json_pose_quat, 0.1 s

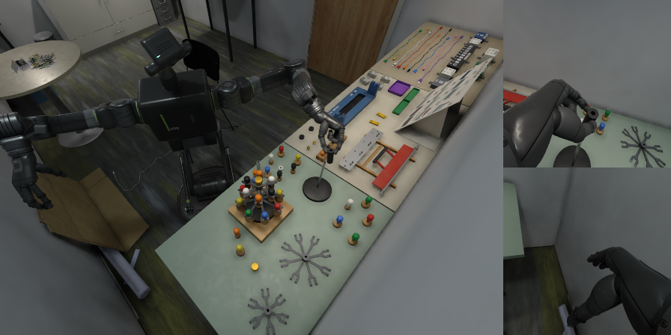R 398 -399 281, 3 20 -98, 99 -15 0, 96, tips 15 -12 123, 21 106 124, 4 106 125, -13 107 122, -28 104 102. L 446 519 268, 72 -24 -65, -42 -90 -12, 6, tips 15 -32 124, 15 -62 125, 6 -45 62, -10 -43 56, -22 -42 51. Base. Camera 939 181 913, -60 7 -80, 20 98 -6
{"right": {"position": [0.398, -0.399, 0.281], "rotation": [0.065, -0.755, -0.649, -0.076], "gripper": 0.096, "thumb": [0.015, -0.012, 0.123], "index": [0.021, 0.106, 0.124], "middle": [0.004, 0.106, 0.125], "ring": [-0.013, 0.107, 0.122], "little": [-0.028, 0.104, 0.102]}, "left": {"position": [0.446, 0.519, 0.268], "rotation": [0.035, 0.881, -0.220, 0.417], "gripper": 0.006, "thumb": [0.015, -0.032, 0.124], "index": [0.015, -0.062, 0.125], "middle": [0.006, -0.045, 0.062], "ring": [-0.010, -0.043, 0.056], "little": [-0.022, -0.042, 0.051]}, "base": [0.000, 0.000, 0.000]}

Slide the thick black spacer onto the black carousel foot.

{"right": {"position": [0.397, -0.399, 0.281]}, "left": {"position": [0.431, 0.519, 0.271], "rotation": [0.056, 0.884, -0.152, 0.438], "gripper": 0.000, "thumb": [0.016, -0.050, 0.118], "index": [0.019, -0.044, 0.118], "ring": [-0.010, -0.044, 0.055]}}
